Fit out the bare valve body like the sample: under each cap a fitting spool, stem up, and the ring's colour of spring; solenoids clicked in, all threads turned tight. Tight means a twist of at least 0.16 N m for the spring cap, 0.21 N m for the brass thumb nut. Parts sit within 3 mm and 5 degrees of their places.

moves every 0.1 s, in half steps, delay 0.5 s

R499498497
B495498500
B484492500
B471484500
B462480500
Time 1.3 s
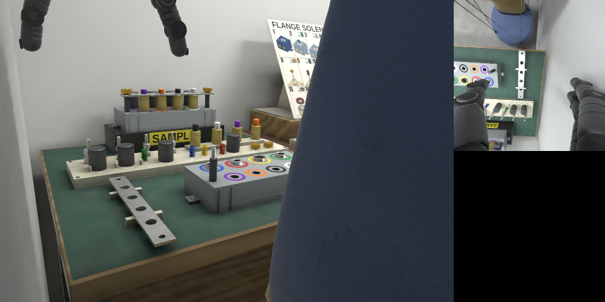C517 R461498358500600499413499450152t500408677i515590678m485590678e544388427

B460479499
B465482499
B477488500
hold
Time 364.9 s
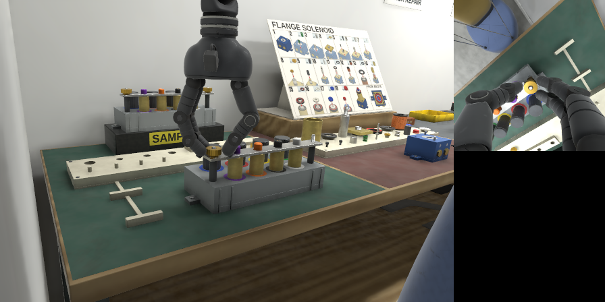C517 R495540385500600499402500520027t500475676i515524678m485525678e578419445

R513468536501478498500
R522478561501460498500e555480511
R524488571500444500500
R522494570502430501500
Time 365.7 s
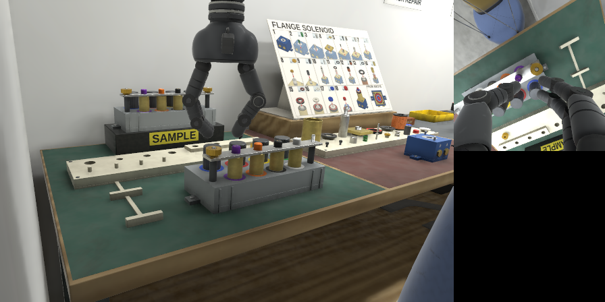C517 R499533395500600499400500498032t500472676i515526678m485526678e587414446

R521498565500422500500e540492505
R522498566502420501500e541490503
R522498563502422501500e536492500
R520498562502420501500e534492500
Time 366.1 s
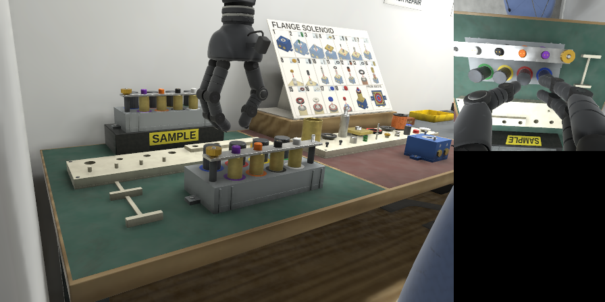C517 R505533410500600500418500443032t500472676i515526678m485526678e598409447

R522498563503420499500e530492499
R522498563503422499500e528492499
R522498563500422500500e526492498
R522502563500422500500e521494498
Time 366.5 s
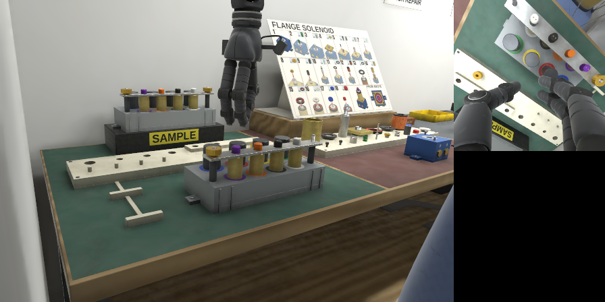C517 R510533426500600500465499406032t500472676i515526678m485526678e608406447

R519506564502422501500e516496499
R520514562502420501500e512498499
R519526559503418499500
R518538557503416499500
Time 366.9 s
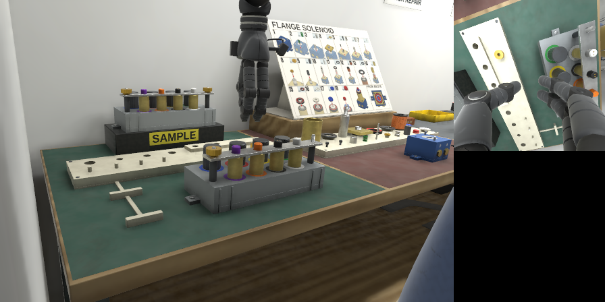C517 R515533440500600499524500403032t500472676i515526678m485526678e615404447

R513550545502424501500e501534521
R509564530502438501500e507564539
R506560514502460501500e508576545
R501540503502482501500e510568537
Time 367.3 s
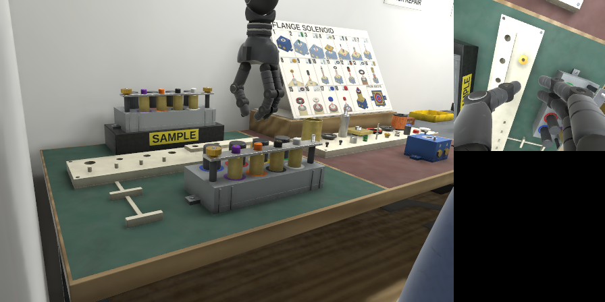C517 R520536455499600499576500435032t500472676i515526678m485526678e619402446

R499518497e508548524
R497504496
hold
hold
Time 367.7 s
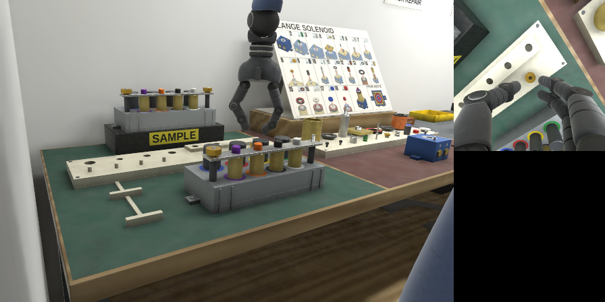C517 R523549464500600499598500482032t500472676i515526678m485526678e620409450

hold
R499500497
R499512497
R497524496e496536516
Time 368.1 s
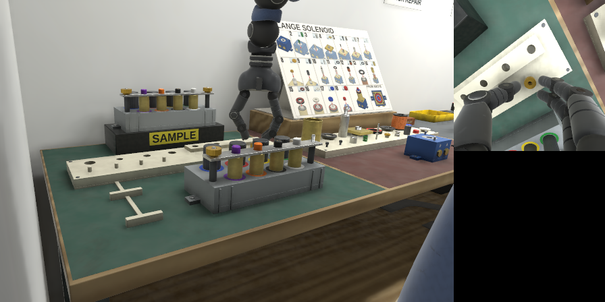C517 R523553465499600500599501486032t500472676i515526678m485526678e621419455

R497524496e501546521
R499518497e502540517
R501508498500500500500e502524510
Re500512504
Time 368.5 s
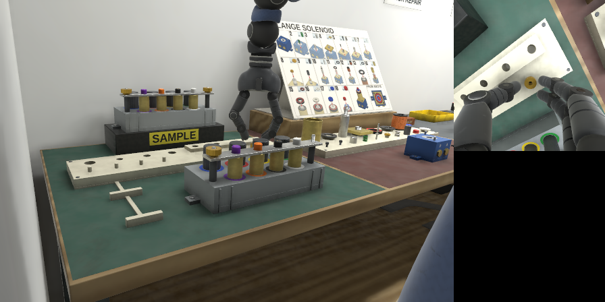C517 R523554465499600500599501486032t500472676i515526678m485526678e621419455

hold
hold
R500498496t500504500i500496500m500496500
R502496496
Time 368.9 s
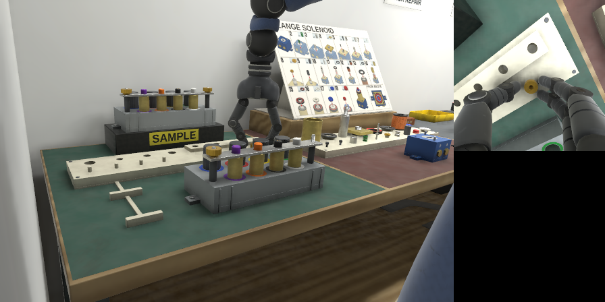C517 R523559465500600500599500486031t500472676i515526678m485526678e621426458

Rt500504500m500496500
R499496497t500504500i500496500m500496500
Rt500504500i500496500m500496500
Rt500504500i500496500m500496500
R499496497t500499500i500501500m500496500
